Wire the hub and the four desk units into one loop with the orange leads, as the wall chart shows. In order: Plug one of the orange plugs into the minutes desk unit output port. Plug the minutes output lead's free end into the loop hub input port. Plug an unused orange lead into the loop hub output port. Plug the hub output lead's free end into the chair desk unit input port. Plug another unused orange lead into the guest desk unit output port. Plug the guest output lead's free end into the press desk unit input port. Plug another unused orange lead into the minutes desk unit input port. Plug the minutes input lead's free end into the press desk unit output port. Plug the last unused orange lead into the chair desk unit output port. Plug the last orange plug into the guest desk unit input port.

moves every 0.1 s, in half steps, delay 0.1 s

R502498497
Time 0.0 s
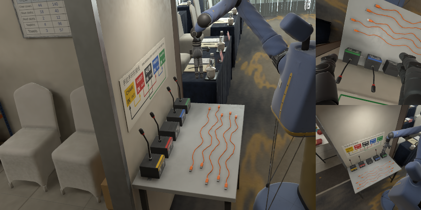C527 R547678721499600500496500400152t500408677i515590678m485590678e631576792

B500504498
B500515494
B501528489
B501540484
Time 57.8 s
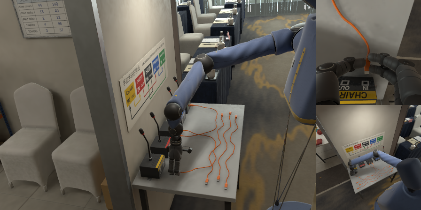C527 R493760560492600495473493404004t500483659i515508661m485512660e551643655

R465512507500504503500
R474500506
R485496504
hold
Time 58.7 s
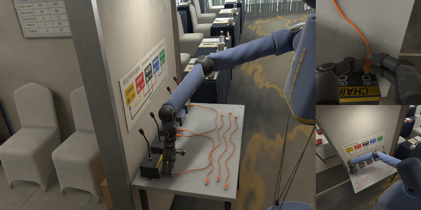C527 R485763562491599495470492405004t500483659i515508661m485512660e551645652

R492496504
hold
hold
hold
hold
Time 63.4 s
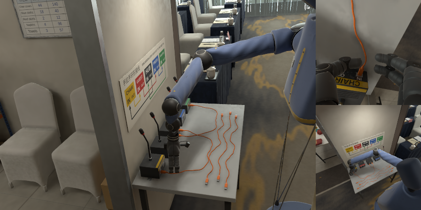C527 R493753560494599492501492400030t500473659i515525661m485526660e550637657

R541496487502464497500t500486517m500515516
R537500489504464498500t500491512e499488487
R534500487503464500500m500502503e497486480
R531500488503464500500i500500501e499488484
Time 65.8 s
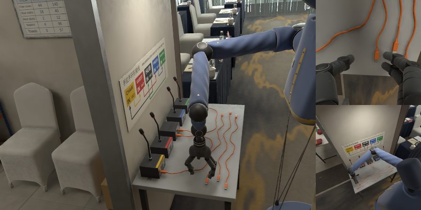C527 R527754549500600500595500470072t500452677i515547678m485547678e549622644

R507534505
R503530502
R495520504
R484508506
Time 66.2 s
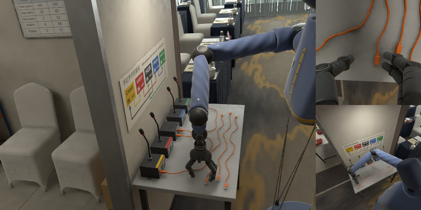C527 R528761550500600500595500470072t500452677i515547678m485547678e549627644

R482496505
R488490504
R500486500
R510486497499498502500t500504494i500496494m500496494
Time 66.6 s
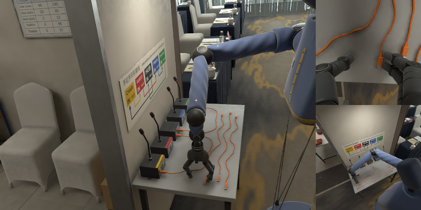C527 R524762551500600500595500470072t500452677i515547678m485547678e549627644

R514488498497494500500t500509488i500488482m500488482
R514494498497494500500t500511483i500489483m500489483
R514496498496496502500t500510487i500490489m500490489
R515496496494496501500t500507493i500490497m500490497
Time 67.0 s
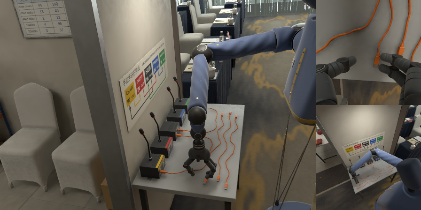C527 R526760551499600498596500473051t500461665i515535663m485535663e549626646

R512496496496494499500i500494499m500494499
R514498498497494500500t500503500i500495500m500495500
R515496496496494502500t500505500i500497500m500497500
R515496496497494500500t500499501i500496500m500496500
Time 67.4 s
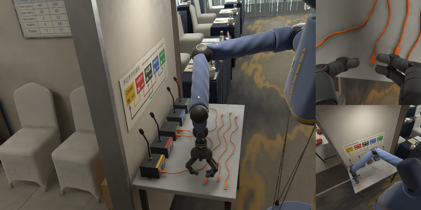C527 R529760550499600495597500477036t500469658i515527660m485527660e549626649

R515496496497496500500t500504498i500493498m500493498
R512498496497496500500t500501500i500499500m500499500
Rt500508497i500496498m500496498
R503498500t500502501i500503501m500503501
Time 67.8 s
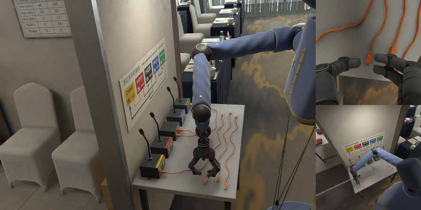C527 R532759549498600493598500480027t500472658i515522659m485522659e549626651

hold
hold
R504512498500502500500e501508498
R506526499497502500500e501520498
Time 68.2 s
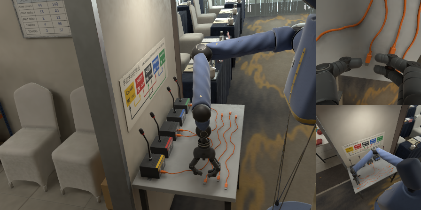C527 R532759549498600493598500481026t500475658i515524660m485524660e549626651

R506532499
R504530498
R503522500
R503514500
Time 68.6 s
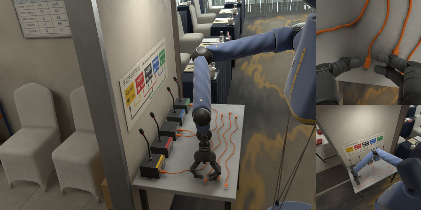C527 R533766549498600492598500480027t500475658i515524660m485524660e549631651

hold
R501500498
R501498498t500505500i500496500m500496500
Ri500495500m500495500
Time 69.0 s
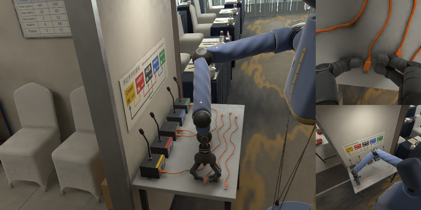C527 R533768549498600492598500480027t500475658i515524660m485524660e549632651

Rt500505500i500495500m500495500
Rt500503500i500495500m500495500
Rt500502500i500495500m500495500
Rt500503500i500495500m500495500
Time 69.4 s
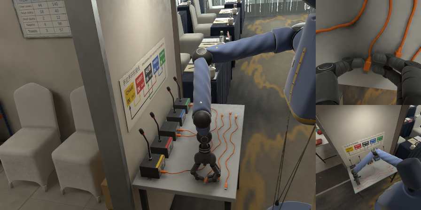C527 R533768549498600492598500480016t500480659i515519660m485519660e549632651

Rt500503500i500495500m500495500
Rt500504500i500495500m500495500
Rt500499500i500499500m500499500
Rt500506496i500495497m500494497
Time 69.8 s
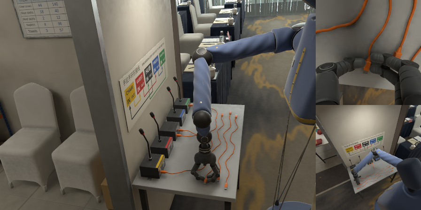C527 R533768549498600492598500480008t500483659i515513661m485513661e549632651

Rt500513492i500489494m500489494
Rt500518489i500485492m500485492
hold
Rm500485492
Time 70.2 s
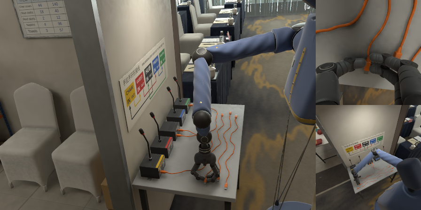C527 R533768549498600492598500480006t500484658i515511659m485513660e549632651

Rt500518489
hold
Ri500486492m500484491
R501496498500502500500
R500484500
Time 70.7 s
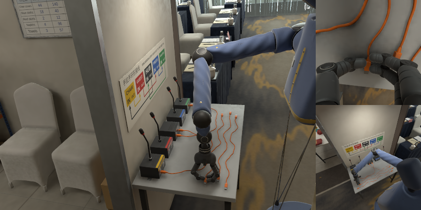C527 R533768549498600492598500480005t500484659i515511660m485513660e549632651

R499468504500506500500
R496452512500516500500
R492444521503524500500
R484446533501530498500
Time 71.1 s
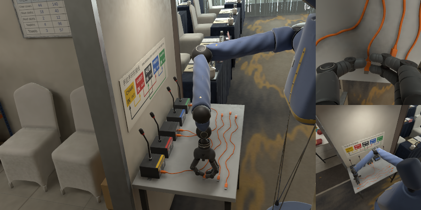C527 R532760551497600492596500471005t500484658i515511660m485513660e549629654

R477458543501536498500e500482544
R473476549501538498500e502492546
R467488553501538498500e504504550
R466494555501536498500e504506547
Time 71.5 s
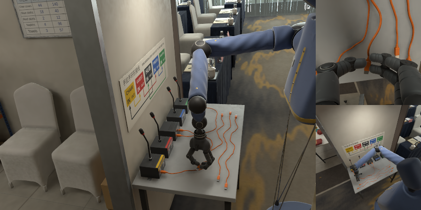C527 R527753561496600493584499446005t500485658i515511660m485513660e549625663

R468492556500536500500
R473494559500538500500
R476494559501538498500
R481498558501536498500
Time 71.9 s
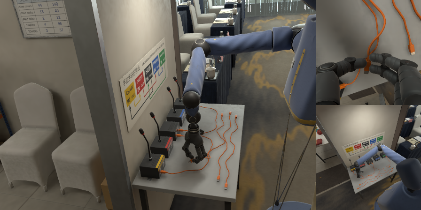C527 R520752575495600494565498424005t500485658i515511660m485513660e551626675

R484498557500536500500
R490500559500536500500
R493502561501538498500e512508545
R498504562501538498500
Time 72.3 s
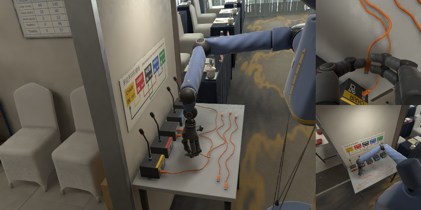C527 R517752589494600495541498409005t500485658i515511660m485513660e554628687

R501504562500536500500
R502504563500536500500
R501502562500538500500
R501504562501538498500
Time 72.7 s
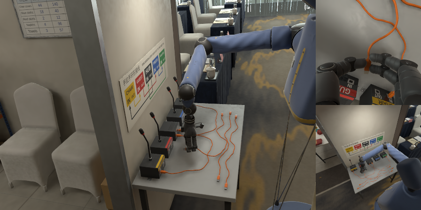C527 R517753603493600496514497401005t500485659i515511660m485513660e558630699

R498508562501536498500e519508545
R485520553500530500500
R469532544500524500500
R461534531500518500500
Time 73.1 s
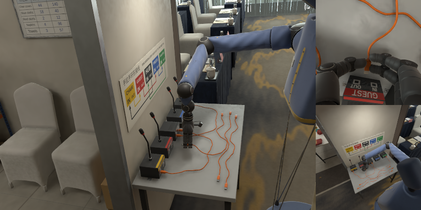C527 R515757617493600497488497401005t500485659i515511660m485513660e562632709

R459526520500510500500
R465514512502504501500
R473500508
R485496504
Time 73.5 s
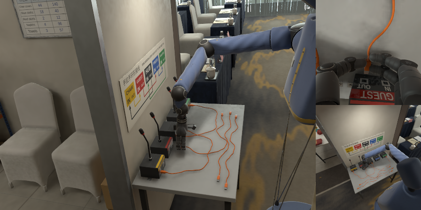C527 R506763622493600498481497402005t500485659i515511660m485513660e563637709

R496496499
hold
hold
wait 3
R502498497
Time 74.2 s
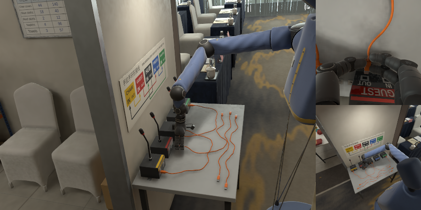C527 R504762622493600498481497402005t500484659i515511660m485513661e563636709

hold
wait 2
R492496501500502500500
R482496505
R482498505500502500500
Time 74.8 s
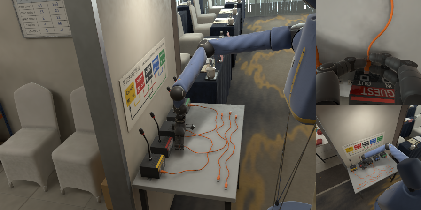C527 R504762622493600498480497402005t500484659i515511660m485513661e563637709

R486498502
R489496502e498496496
R490496500e498494496
hold
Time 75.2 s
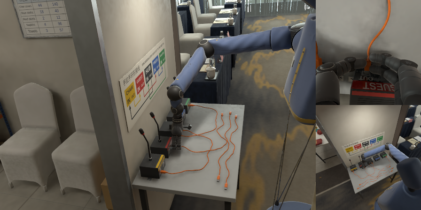C527 R500762624493600498480497402005t500484659i515511660m485513661e562636708

hold
R492496501
R486496502
R483496503
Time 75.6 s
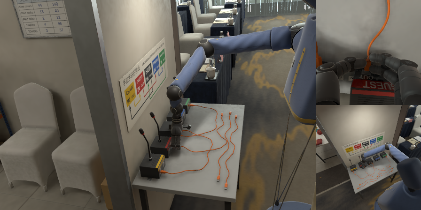C527 R499762624493600498480497402005t500484659i515511660m485513661e562636707

R480496503
hold
hold
R494496501
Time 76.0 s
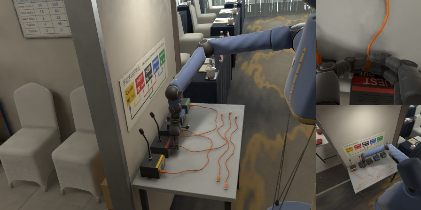C527 R497762624493600498480497402005t500484659i515511660m485513661e562636706

R498496499
R501496498
R504496498
R505496496
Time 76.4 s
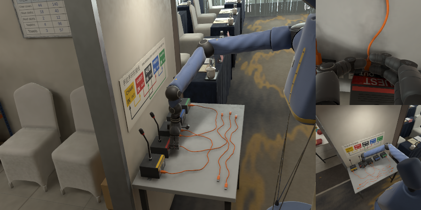C527 R497762624493600498479497402005t500484659i515511660m485513661e562636707

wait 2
Rt500517489i500487492m500485492
Rt500509494i500494496m500493495
Rt500500498i500503499m500501498
Rt500497500i500506500m500504500
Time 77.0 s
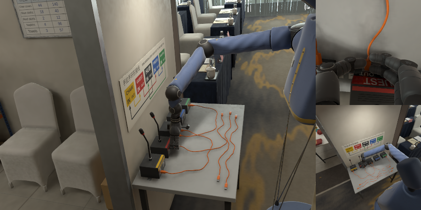C527 R497762624493600498479497402005t500484659i515511660m485513661e562636707

Rt500497500i500507500m500505500
Rt500497500i500505501
Ri500502500m500502500
Rt500499500
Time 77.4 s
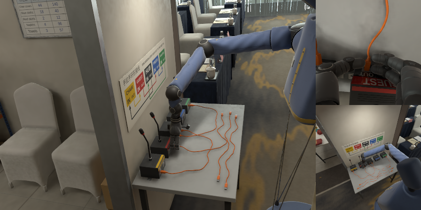C527 R497762624493600498480497402014t500481659i515518660m485518660e562636707

R506488499t500493500i500507500m500506500
R511472498500502500500t500494500
R522462501500508500500
R535464505500518500500i500502500
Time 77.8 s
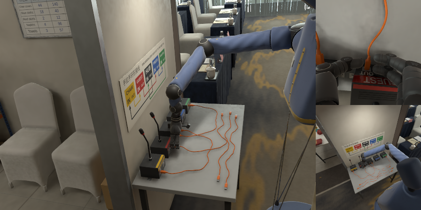C527 R498759624493600498479497402024t500476659i515523660m485522660e562634708

R548470512500526500500m500501500
R558474522501532498500e516494536
R565480536501534498500e520488544
R568486556503534500500e525468555
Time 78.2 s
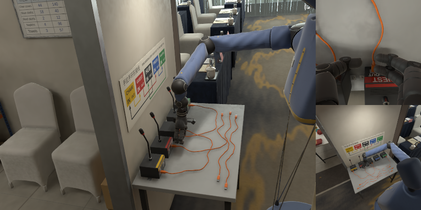C527 R509753627492600499461497408028t500474658i515524660m485524660e565632716

R571494570501532498500e534470566
R569498576501528498500e544492573
R565500581501526498500e550504575
R565502581501526498500e555506575
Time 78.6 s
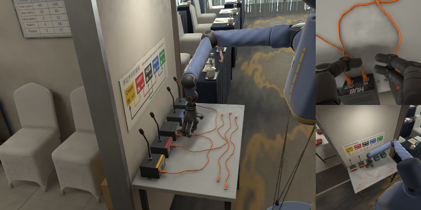C527 R524752641492600502440497420028t500474658i515524660m485524660e574627730

R564500579501526498500e555500571
R565500581502528497500
R565500578502526497500
R567500579501526498500
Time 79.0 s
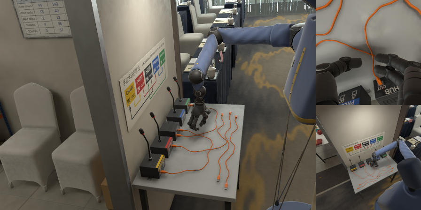C527 R539752660493600504425498434028t500474658i515524660m485524660e587627746

R564500579501526498500e574500572
R565500581501528498500e574496565
R565500578501528498500e578498563
R565500578501526498500e585502563
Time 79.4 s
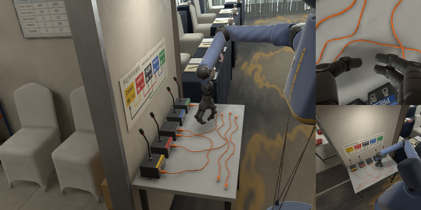C527 R554753678495600505413498451028t500474658i515524660m485524660e603627761

R565500581501526498500e591498562
R564500579501526498500e592494557
R564500579501528498500e595498553
R565500578501528498500e597496549
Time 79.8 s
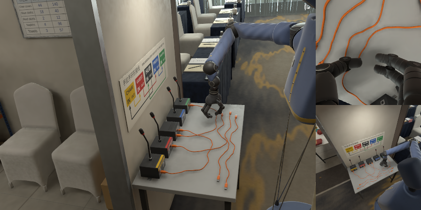C527 R569753696497600507405499470028t500474658i515524660m485524660e623626774

R562500576501526498500
R558500570501522498500
R548500556501518498500
R534500539503514500500
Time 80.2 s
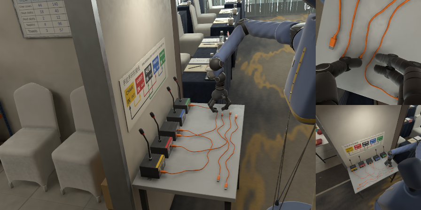C527 R583754713499600507401499490028t500474658i515524660m485524660e645625783

R518498520503508500500
hold
R501498498
hold
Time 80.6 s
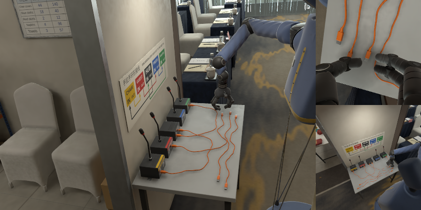C527 R587754719499600508400500496028t500474658i515524660m485524660e652625786

hold
Rt500492500i500508500m500508500
Rt500487505i500516509m500517509
Rt500483515i500519517m500519517
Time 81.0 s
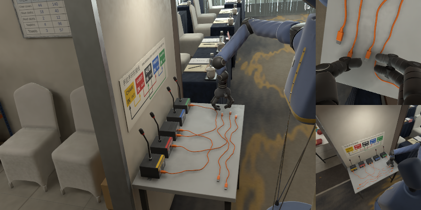C527 R588754719499600508400500496031t500473658i515526660m485526660e652625786

Rt500485517
Ri500507508m500507508
hold
Rt500498501
